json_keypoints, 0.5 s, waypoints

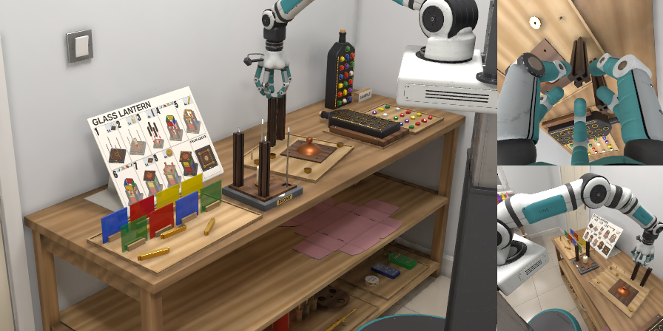R 605 -435 206, 0 0 -100, -27 -96 0, 45, tips 0 -31 147, 29 -10 147, 18 25 146, -18 24 146, -30 -9 146. Base. Camera 100 2000 988, 22 -89 -39, -97 -24 1
{"arm": {"points": [605.0, -434.9, 325.5, 613.5, -403.3, 205.5, 596.1, -466.4, 205.5], "thumb": [0.0, -31.2, 146.5], "index": [29.5, -10.0, 146.7], "middle": [18.2, 25.1, 146.4], "ring": [-17.6, 24.3, 146.1], "little": [-29.6, -9.1, 146.2]}, "base": [0.0, 0.0, 0.000]}

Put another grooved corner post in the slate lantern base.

{"arm": {"points": [604.7, -434.8, 305.1, 612.8, -403.0, 185.1, 595.9, -466.3, 185.1], "thumb": [0.0, -31.0, 146.5], "index": [28.4, -9.5, 146.7], "middle": [18.0, 24.8, 145.5], "ring": [-17.6, 23.9, 146.2], "little": [-29.7, -9.1, 146.1]}}
